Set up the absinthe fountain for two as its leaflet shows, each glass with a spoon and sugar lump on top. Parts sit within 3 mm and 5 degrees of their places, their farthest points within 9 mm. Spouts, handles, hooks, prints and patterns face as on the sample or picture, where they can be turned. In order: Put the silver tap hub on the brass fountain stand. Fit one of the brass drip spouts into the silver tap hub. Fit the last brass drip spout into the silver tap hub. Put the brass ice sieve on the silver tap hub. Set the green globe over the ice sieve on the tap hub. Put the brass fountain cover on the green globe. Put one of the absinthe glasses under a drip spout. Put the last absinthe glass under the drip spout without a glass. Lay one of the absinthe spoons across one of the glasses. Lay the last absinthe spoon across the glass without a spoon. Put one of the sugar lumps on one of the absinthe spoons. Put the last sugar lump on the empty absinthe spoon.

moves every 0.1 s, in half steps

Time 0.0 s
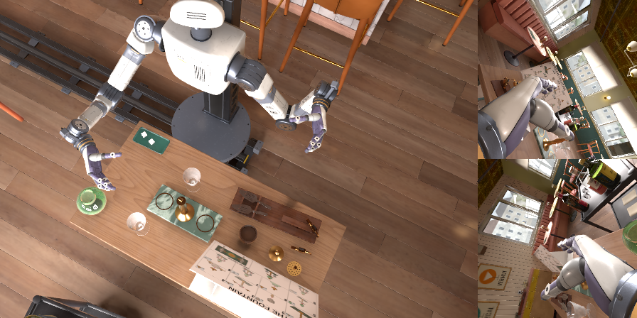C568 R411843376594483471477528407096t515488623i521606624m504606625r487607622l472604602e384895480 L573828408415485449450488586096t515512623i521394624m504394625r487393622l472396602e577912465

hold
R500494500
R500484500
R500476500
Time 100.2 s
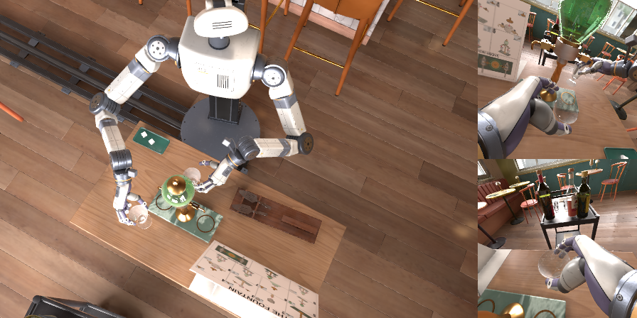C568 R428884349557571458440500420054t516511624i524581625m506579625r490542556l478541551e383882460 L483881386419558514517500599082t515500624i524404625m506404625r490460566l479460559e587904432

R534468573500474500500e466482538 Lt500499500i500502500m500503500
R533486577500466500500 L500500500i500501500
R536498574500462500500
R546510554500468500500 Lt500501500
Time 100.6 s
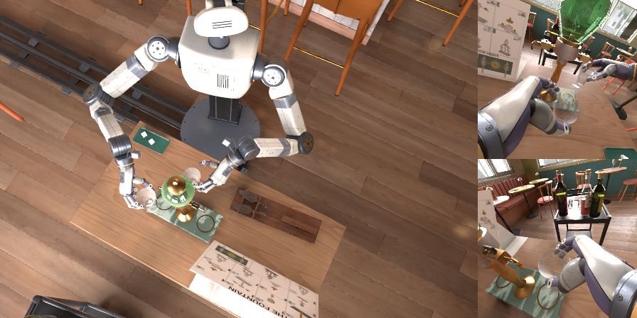C568 R434880363563571468455500411054t516511624i524581625m506579625r490542556l478541551e377880468 L483881386419558514517500599077t515499624i523407625m506407625r490460566l479460559e587904432

R557516534500474500500
R553518512t501524496r500501499
R539512497
R520506496501498498500
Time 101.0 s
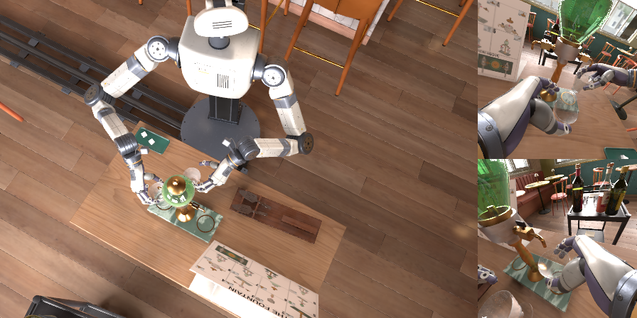C568 R445883369567571478469500405054t515511624i524581625m506579625r490543556l478541551e379882468 L483881386419558514517500599078t515500625i523407625m506407625r490460566l479460559e587904432

R505502497
R500500500500500500500
hold
hold
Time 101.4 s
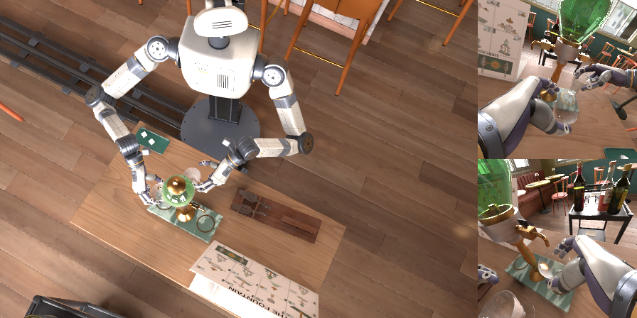C568 R446884368567571478469500405054t515511624i524581625m506579625r490543556l478541551e379882467 L483881386419558514517500599078t515500625i523407625m506407625r490460566l479460559e587904432

hold
R501504498501500502500
R501510498
R501514498501500502500
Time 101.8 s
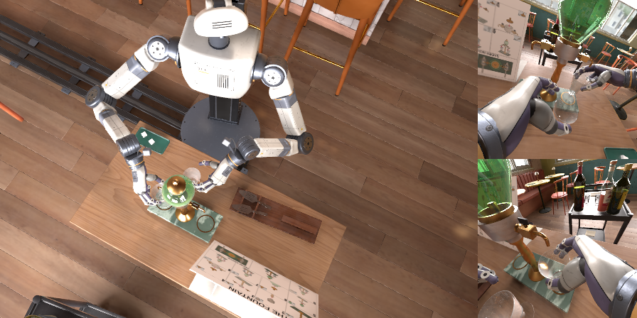C568 R446884368567572479469500405054t515511624i524581625m506579625r490543556l478541551e379883467 L483881386419558514517500599078t515500625i523407625m506407625r490460566l479460559e587904432

R500516500
R500514500
R500512500
hold
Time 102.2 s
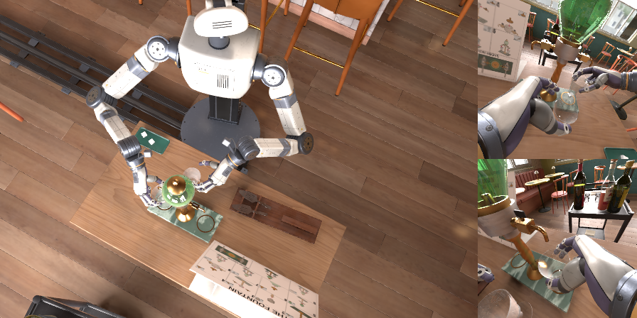C568 R446887368566572479469500405054t515511624i524581625m506579625r490543556l478541551e380884468 L483881386419558514517500599078t515500625i523407625m506407625r490460566l479460559e587904432

hold
Rt502518498i499491499m500491498 L494512500
Rt501506500i500497500m500497500 L485526502
Rt500499500i500501500m500501500 L474540503
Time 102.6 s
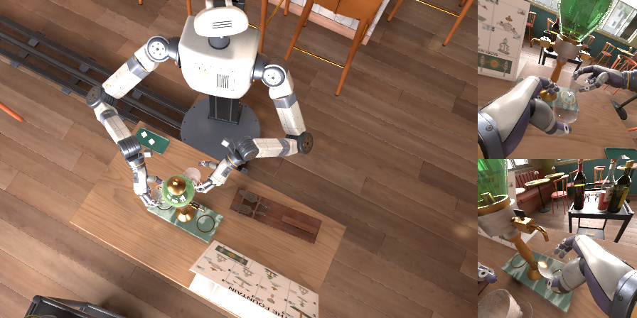C568 R446887368566572479469500405054t515511624i524581625m506579625r490543556l478541551e380884468 L482882386419558514517500599078t515500625i523407625m506407625r490460566l479460559e586905433

Rt499497500i500503500m500503500 L472544504
Rt499496500i500505500m500505500 L475536505
Rt500486500i499514500m500517500r500500503l500500503 L484524504t500496500i500505500m500505500
Rt500488500i500513500m500515500r500499504l500499503 L491514501
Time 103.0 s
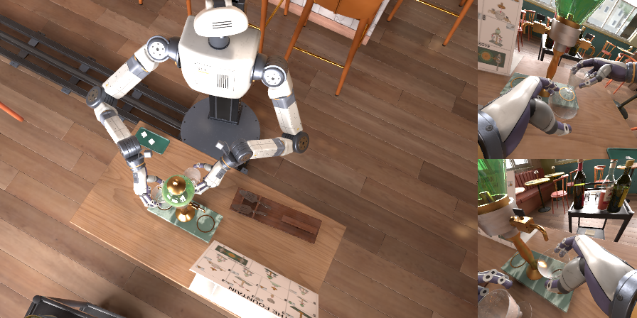C568 R446888368566572479469500405063t515507624i524585625m506583625r490543556l478541551e380884468 L477890387419558514517500599078t515500625i523407625m506407625r490460566l479460559e583908436

R500498500t500493500i500508500r500498507l501498506 L496508501t500496500i500505500m500505500
R495488503r500499504 Lt500496500i500505500m500505500
R488474505r500501503l500500503 Lt500496500i500505500m500505500
R479456508500502500500r500500502l500500502 Lt500496500i500505500m500505500
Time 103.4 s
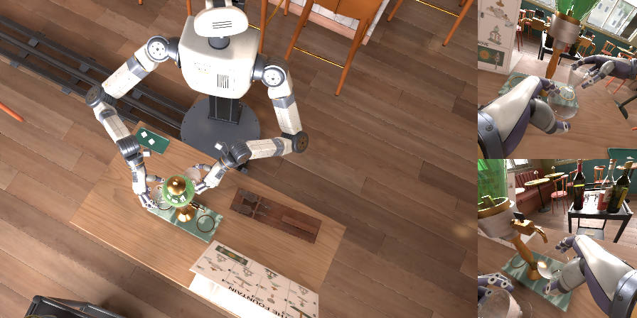C568 R445886368566572479469500405085t515497624i524596625m506597625r490541563l479539557e379883468 L476892387419558514517500599066t515494625i523414625m506414625r490460566l479460559e583909437

R476440511498504499500r500500502l500500502 Lt500496500i500505500m500505500
R472430517499508498500 Lt500496500i500505500m500505500
R473426521497512495500r500499501 Lt500501500i501500500m500505500
R474422530496518493500r500499501e476470516 Li500499500m500505500
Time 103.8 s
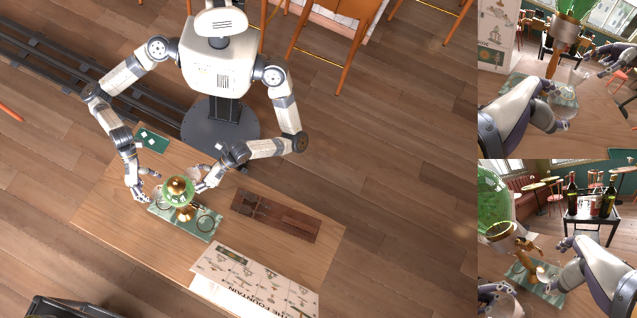C568 R440872372566571474464500407084t515497624i524596625m506597625r490541565l478539559e375877469 L476892387419558514517500599058t515492625i524418625m506420625r490460566l479460559e583909437

R477422535495524490500e475472520 L500500500t500494500i500502500m500502500
R480422538493528488500 Lt501483499i499507500m500504499r500500497l500500498
R486428540492528485500r500500501 Lt501474497i499512499m500508498
R487438536491526487500 Lm500510497r500500497l501500497
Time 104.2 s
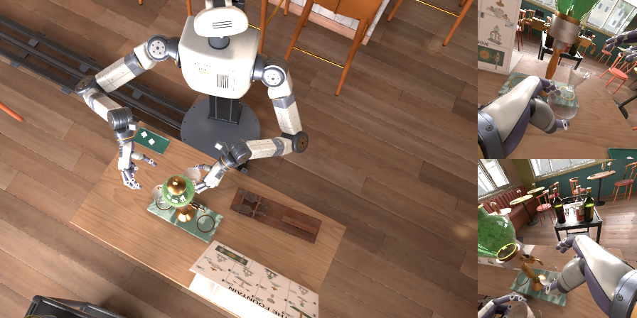C568 R435856379565563459447499415084t515497624i524596625m506597625r490540566l478539559e371872472 L476892387419558514517500599055t515490625i524419626m506420625r490460564l479460558e582909437

R489448530493524489500 Lt502476496i499514498m500513497r500500497
R491460522496518493500 Lr500500497l501499498
R495472515497512495500 Lr500500497l500500498
Lt502475496r500500497l500500498
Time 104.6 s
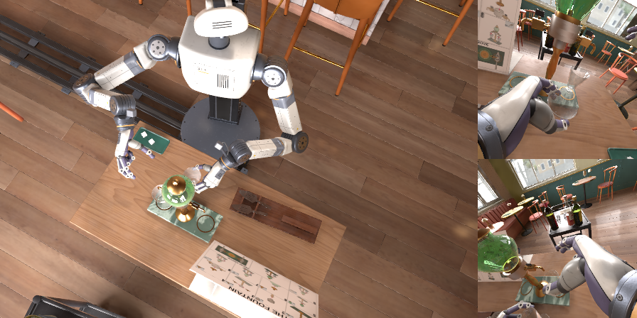C568 R433847383563558448436500423084t515497624i524596625m506597625r490540566l478539559e370870473 L476892387419558514517500599054t515490624i524420625m507421625r490460561l479460555e582909437

hold
R500500500 Lr500499497l500499498
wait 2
Lr499499499l500499499
L500498500
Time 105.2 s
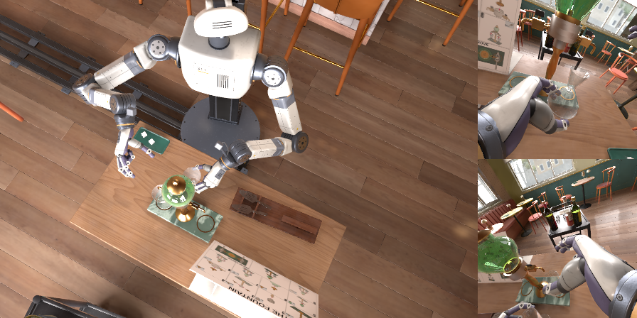C568 R433847383562558447436500423084t515497624i524596625m506597625r490540566l478539559e370870473 L476892387419558514517500599054t514490624i524420625m507421625r490458557l478459552e582909437

L500486500
L503470497m499512497r500499499l500500499
L510456482499494502500
L521454465500486500500
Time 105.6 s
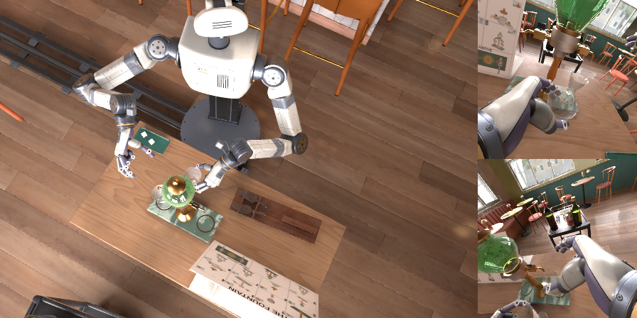C568 R433847383562558447436500423084t515497624i524596625m506597625r490540566l478539559e370870473 L477885385419557511514500599054t514490624i523420625m506421625r490458556l478458551e582908434

L534466443500476500500e498484479
L543482427500468500500e502490486
L548492417500464500500
L547494416500464500500
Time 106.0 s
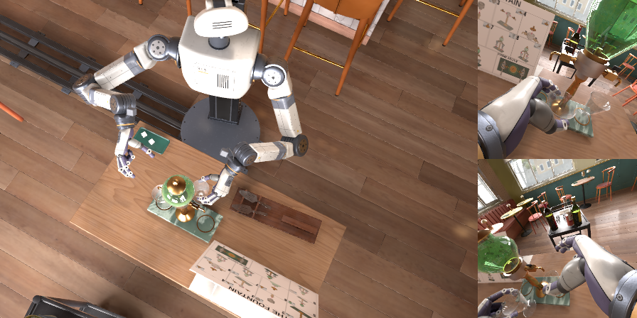C568 R433847383562558447436500423084t515497624i524596625m506597625r490540566l478539559e370870473 L485882371418557496495500600054t514490624i523420625m506421625r490458556l478458551e581905430

L542496417500466500500
L536498417500468500500
L519504424500476500500
L502510432500484500500
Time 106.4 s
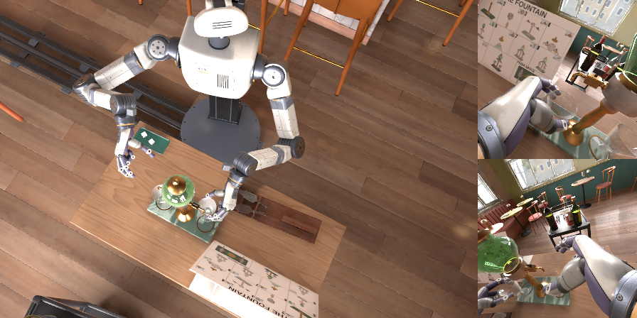C568 R433847383562558447436500423084t515497624i524596625m506597625r490540566l478539559e370870473 L492882352421557478473499596054t514490624i523420625m506421625r490458556l478458551e578905428

L490512449
L489510467
L492504485
hold
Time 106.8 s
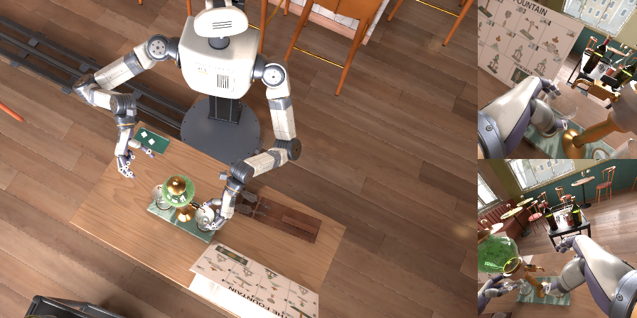C568 R433847383562558447436500423084t515497624i524596625m506597625r490540566l478539559e370870473 L490884346421557477471499596054t514490624i523420625m506421625r490458556l478458551e574904425

hold
hold
L502510501498498499500
L500518500496498499500
L500520500e507504511
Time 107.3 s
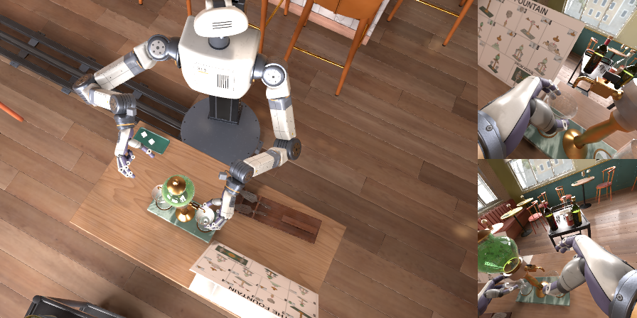C568 R433847383563558447436500423084t515497624i524596625m506597625r490540566l478539559e370870473 L490886346422557475470501595054t514490624i523420625m506421625r490458556l478458551e574905426

L500516500e506502506
hold
L500504500
hold
hold
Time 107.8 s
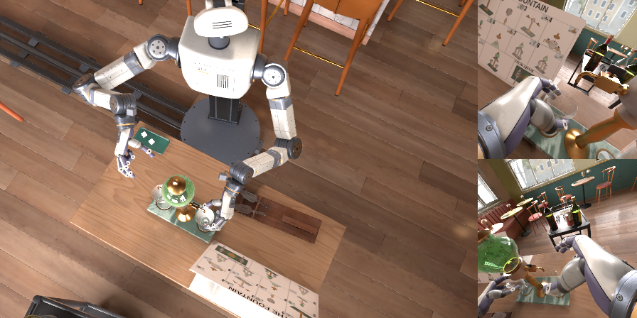C568 R433847384562558447436500423084t515497624i524596625m506597625r490540566l478539559e370870473 L490887346422557475470501595054t515490624i523420625m506421625r490458556l478458551e574905427

hold
Ri499500500m500499500
Rt500498500i497503500m499486498
Rt500495500i494506500m499460482
Rt500492499i493508499m499454464
Rt500493498i494506498m501465454
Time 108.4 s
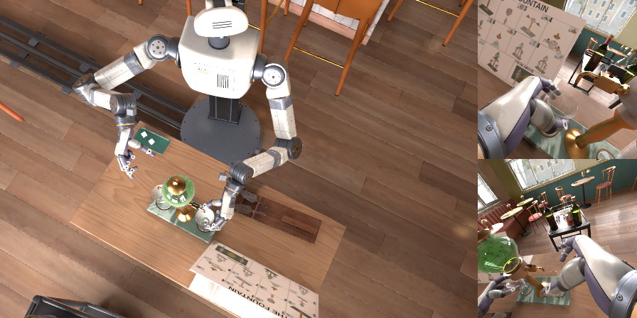C568 R433847384563558447436500423074t515492624i518603625m505558607r490540566l478539559e370870473 L490888346422557475470501595054t515490624i523420625m506421625r490458556l478458551e574905427

Rt501496499i498503499m500485468
Ri499502499
Rm501499496
hold
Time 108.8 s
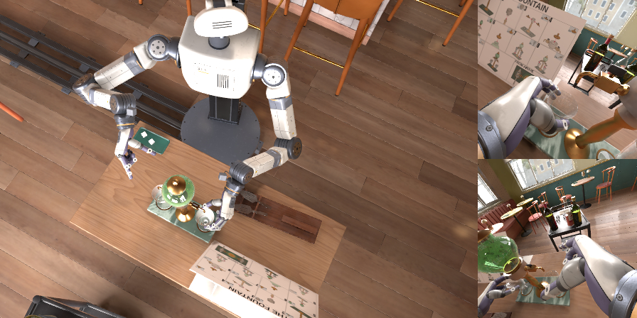C568 R433847384563558447436500423071t515488623i516604624m506543575r490540566l478539559e370870473 L490888346422557475470501595054t515490624i523420625m506421625r490458556l478458551e574905427

R510498503502500501500t499512501i499489501 Lt500487499i500507500m500506499
R523496507503498505500i499488501 Lt499500500i500501500m500501500
R546494512505494510500t500513500i500488499 L500502500t500502500i500498500m500498500
R571494520508492515500t500509496i500490490 Lt500504500i500496500m500496500
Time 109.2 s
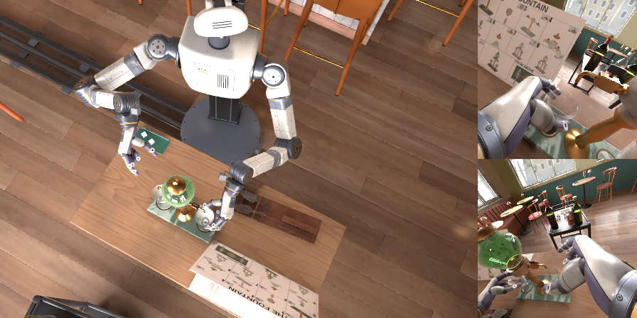C568 R438846385561561450437499422052t515500624i515591625m507543575r490540566l478539559e372869468 L490888346422557475470501595058t515492624i524418626m506420625r490458556l478458551e574905427

R592496522511492520500t501511490i501488483 Lt500509500i500489500m500487500r500501502l500501501
R605504519513490525500t501512484i501489485 Lt500513500i500486500m500484500r500503503l501503503
R612514511515488527500t501510486i500497492 L508494502t500509500r500502506l501502505
R614526503515486527500t500504492i500497497e578458402 L519484506t500503500r500501504
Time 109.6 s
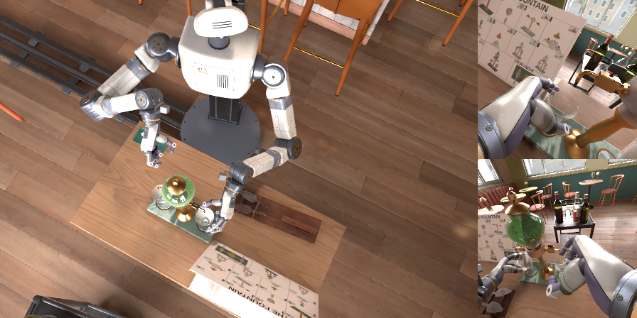C568 R458847389554574460443496418031t516515610i516577609m507543575r490540566l478539559e383864448 L490888346422557475470501595084t515504624i524404626m506405625r490460559l478461554e575905427

R609536493515488527500t500502498i500501500e569446419 L536472511502500501500i500499500r500500503l500500502
R603548485515488527500t500502501i501497499m500500499r500500499e567454431 L554460516504500501500r500500502l500500502
R595558477513488527500t500502500i500499500r500499500e577476440 L568450519508502502500r500500502
R589568469513488525500t500504499i501496499r500500499e583494448 L573442520513504504500r500500502
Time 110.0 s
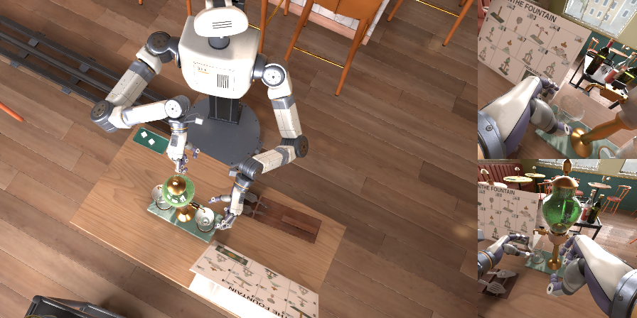C568 R479857387541587471451494413027t516517608i516576608m507543574r490540566l478539559e398855433 L500880349421557477470498595085t515503624i524403626m506403625r490460563l478461557e582902427

R584572463513490525500t500507498i501493498m500500497r500500497l501500498e579500455 L576438519523506507500r500500502l501500502
R581572460512490522500t500500499i499500500m499500500r500501500l501500500e572484461 L574438516531508509500r500500502
R581572460512488522500i499503501r500500501e576474465 L573436514534510512500r500500502
R581572462512490522500m500500502e581482468 L571438513536510513500l500500501
